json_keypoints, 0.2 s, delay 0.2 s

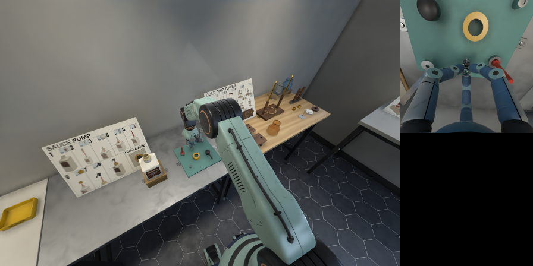R 614 62 61, -1 0 -100, 17 99 0, 13, tips 0 -14 146, 12 7 147, -13 7 146. Base. Camera 47 186 795, 64 -21 -74, -31 -95 0
{"arm": {"points": [615.1, 62.0, 181.2, 611.4, 45.6, 61.3, 617.1, 77.9, 61.1], "thumb": [0.0, -13.9, 146.1], "index": [12.4, 7.3, 146.9], "middle": [-12.9, 7.4, 146.2]}, "base": [0.0, 0.0, 0.000]}

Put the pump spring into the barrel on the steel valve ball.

{"arm": {"points": [615.1, 62.0, 197.2, 612.6, 51.9, 77.2, 616.0, 71.6, 77.2], "thumb": [0.0, -8.6, 143.6], "index": [4.2, 2.5, 142.6], "middle": [-6.2, 3.8, 142.7]}, "base": [-0.1, 0.0, 0.000]}
